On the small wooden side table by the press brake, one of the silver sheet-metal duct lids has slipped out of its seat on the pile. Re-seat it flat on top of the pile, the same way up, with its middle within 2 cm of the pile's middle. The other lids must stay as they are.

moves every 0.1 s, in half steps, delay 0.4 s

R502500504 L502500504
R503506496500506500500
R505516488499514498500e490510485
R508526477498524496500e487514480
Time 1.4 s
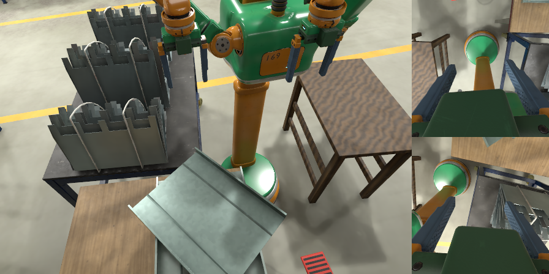C551 R480603379500600499402500480080e465561426 L555602381499600500402499479080e595554412

R511536469497532495500
R511540466499536494500e492508477
R510540465499538494500e487514473
R510540465498538492500
R512540464498538492500
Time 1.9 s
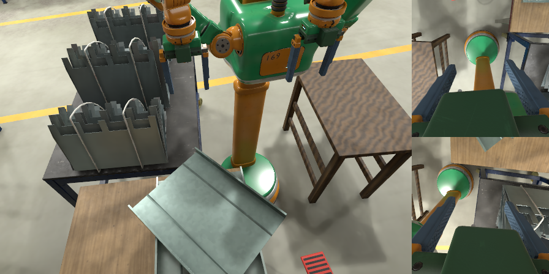C551 R481607376502600499400502492080e464562423 L555602381500600500402500479080e595554412

R513540466499538494500
R512540464499538494500
R512540464499536494500
R510540465501536493500
R510540465500538491500
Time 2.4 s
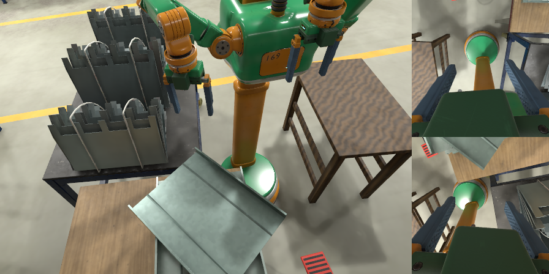C551 R483619366508600497404508527080e462564416 L555602381500600500402500479080e595554412

R510540465500538491500
R510534467501534493500
R509526475500526496500e499514473
R506516485498516496500e494516485
R503506496499508498500e494510494
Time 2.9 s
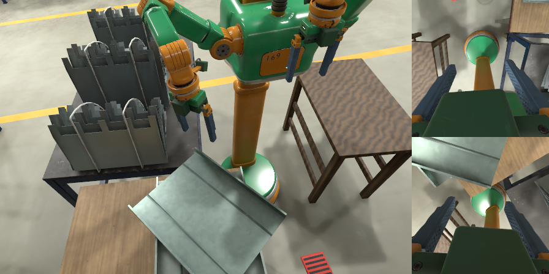C551 R486630356513599496419514557080e464565408 L555602381500600500402500479080e595554412

R501500502e498502496
hold
hold
hold
hold
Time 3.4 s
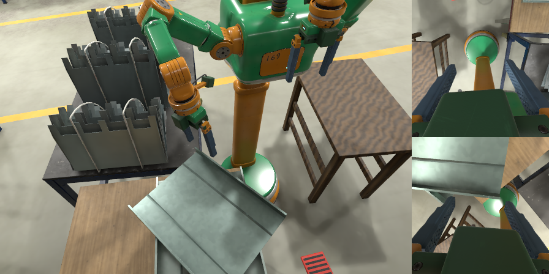C551 R487635351516599494431515570080e463568403 L555602381500600500402500479080e595554412

R505498504
hold
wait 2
R501506502
R501530502
R502552499497500499500
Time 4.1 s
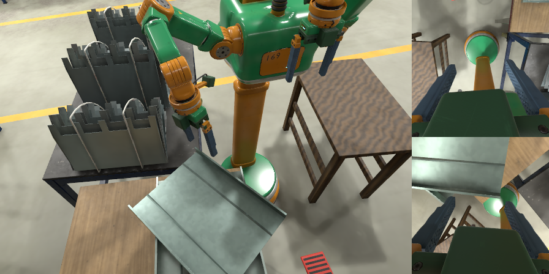C551 R487635351516599494430515570080e463567403 L555602381500600500402500479080e595554412

R503556501
R501544502
R502522504
hold
hold
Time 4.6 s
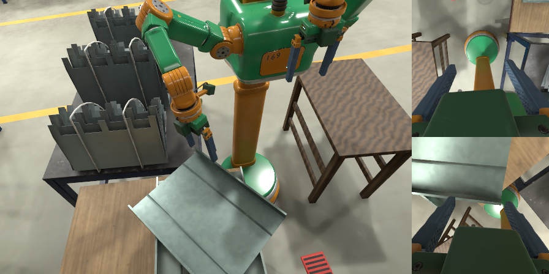C551 R487642350516598493430516570080e463569402 L555602381499600500402500479080e595554412

hold
R500516504506500503492
R502516504
R502516508509502504493
R509516509509508504500
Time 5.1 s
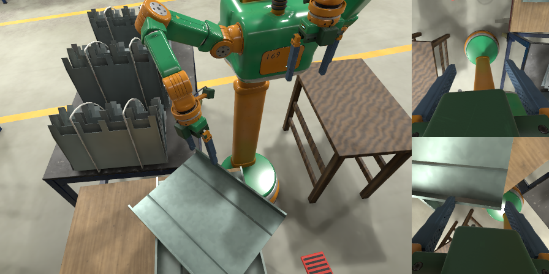C551 R488645350518598490431520570080e461571402 L555602382500600500402500479080e595554412

R517518511509514504500
R533518514509524504500
R546518514508532502500
R552518508508536502500
R553518501510536501505
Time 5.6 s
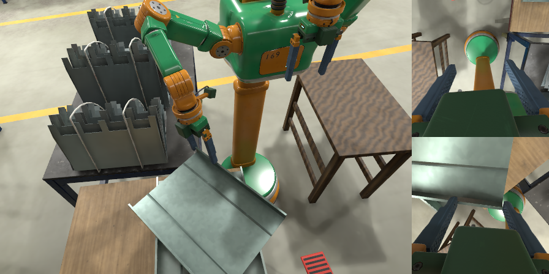C551 R489644351517598489434520572073e461571402 L555602382500600500402500479080e595554412

R553520492510534501500
R553520480509534500500
R551520468509534500500
R549520455508532498500
R543520445508530498500
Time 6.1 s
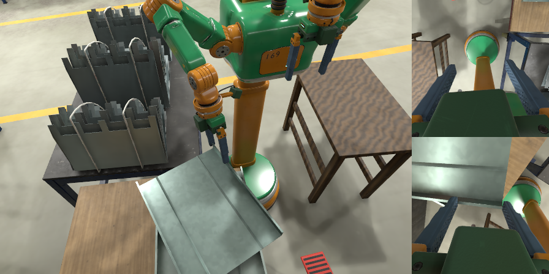C551 R500644352513598484458520589073e469563400 L555602382500600500402500479080e595554412

R535522440507528496500
R525522445505522497500
R517522456504516498500
R508522473504508498500
hold
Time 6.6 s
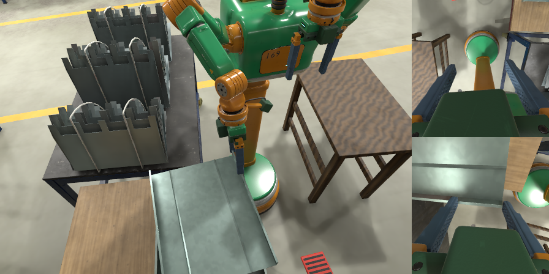C551 R511644343507598482486518597072e482561390 L555602383500600500402500479080e594554412

hold
hold
R499488494e490502503
R499468498504500500510e481504506
R499442507e471502514
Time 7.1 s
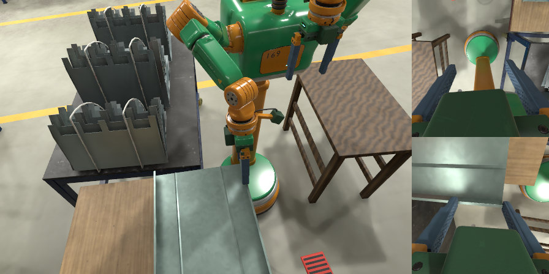C551 R514644337507598482496518598072e483566384 L555602383499600500402499479080e594554412

R497424529e468500520
R496420548e468500524
R496430550e474496523
R498460530 L504500503
R501488511
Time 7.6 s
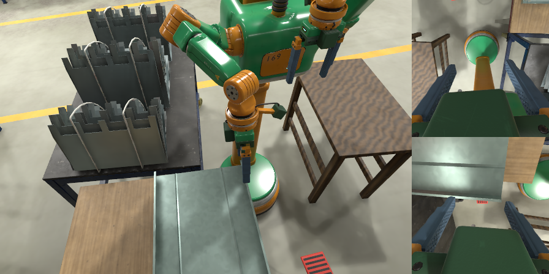C551 R514636336507598484496516599080e480567386 L555603380499600501402500479080e595554412

R503500501
hold
R500498504 L501500506
hold
hold
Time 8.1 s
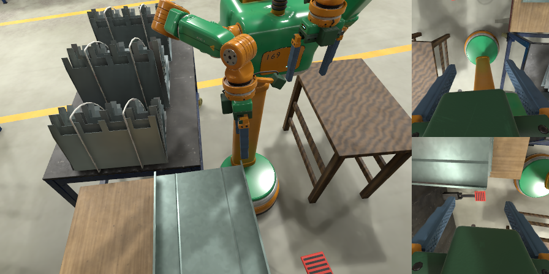C551 R513625344507598484496517599080e474566391 L555602381499600500402500479080e595554412

hold
hold
hold
hold
hold
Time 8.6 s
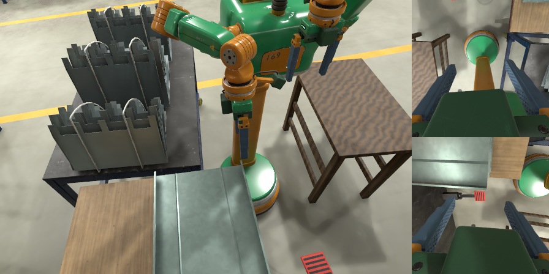C551 R513624344507598484496516599080e474566391 L555602381500600500402500479080e595554412

hold
hold
hold
hold
hold
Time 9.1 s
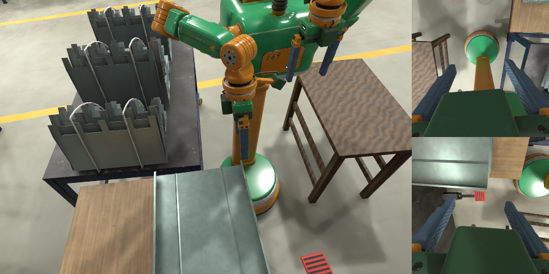C551 R513624344507598484496516599080e474566391 L555602381500600500402500479080e595554412

hold
hold
hold
hold
hold
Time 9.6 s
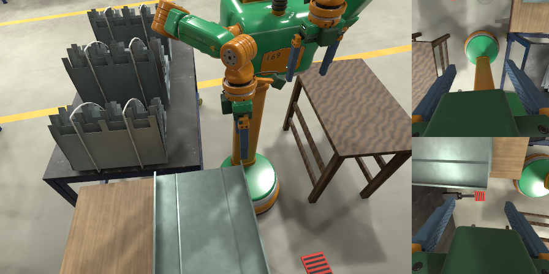C551 R513624344507598484496516599080e474566391 L555602381500600500402500479080e595554412

done
